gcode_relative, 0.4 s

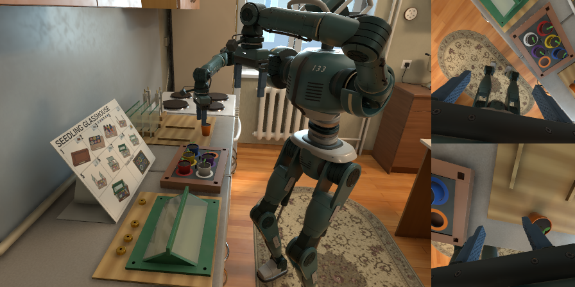R 363 -363 127, 0 0 -100, -17 -99 0, 66. L 414 53 378, 0 0 -100, 0 -100 0, 110. Base. Camera 940 757 596, -46 -78 -42, -87 50 2

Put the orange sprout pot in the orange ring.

T1 G91 G1 X-51.7 Y-61.8 Z-15.6
